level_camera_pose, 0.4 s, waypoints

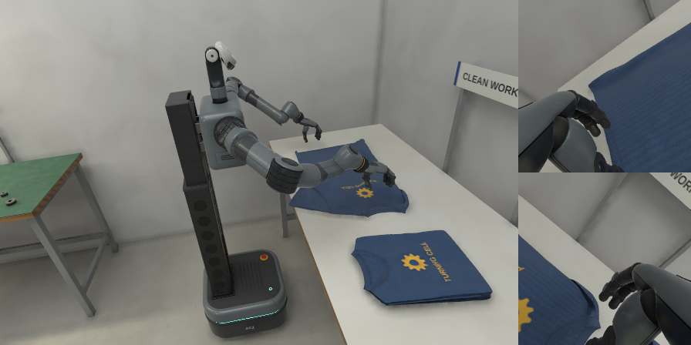R 407 727 1058, 23 97 5, 96 -23 17, 52, tips 17 12 124, 27 81 124, 6 81 125, -16 81 121. L 221 758 1613, 7 100 -3, -98 6 -20, 52, tips 17 -12 124, 27 -81 125, 6 -81 125, -16 -81 121. Base. Camera 1655, -5 51 86, 99 11 0
R602682515523597505596477517052t500500500i500500500m500500500r500500500 L555690653507600497402506480052t500500500i500500500m500500500r500500500 B500500500

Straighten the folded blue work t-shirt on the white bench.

R602682514523597505596477517052m500500501 L550690653501600500401500483052m500499500
